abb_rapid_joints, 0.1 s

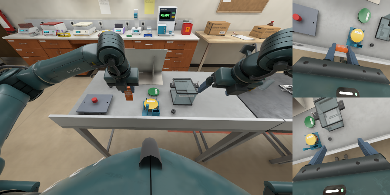R joints 97 70 -78 133 -100 90 67, 409 -260 240, 45 -1 -90, -8 -100 -3, 100. L joints 83 32 -70 120 -109 105 81, 433 94 216, 36 0 -93, 1 -100 1, 33. Torso joints 469. Base. Camera 110 3 499, 70 2 -71, 3 -100 0
T_ROB_R: MoveAbsJ [96.5,70.1,-78.2,133.0,-99.9,89.9,67.1], vmax, fine, tool0;
T_ROB_R: g_MoveTo 99.9;
T_ROB_L: MoveAbsJ [83.4,32.3,-69.7,119.5,-108.6,104.7,81.2], vmax, fine, tool0;
T_ROB_L: g_MoveTo 33.5;
Set_torso [468.9];
Set_base [0.0,0.0,0.0];

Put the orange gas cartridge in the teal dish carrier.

T_ROB_R: MoveAbsJ [97.5,69.8,-77.6,132.4,-98.6,90.8,66.8], vmax, fine, tool0;
T_ROB_L: MoveAbsJ [93.3,24.4,-77.8,117.6,-102.4,101.1,90.9], vmax, fine, tool0;
T_ROB_L: g_MoveTo 27.6;
Set_torso [460.6];
Set_base [0.1,0.0,0.0];
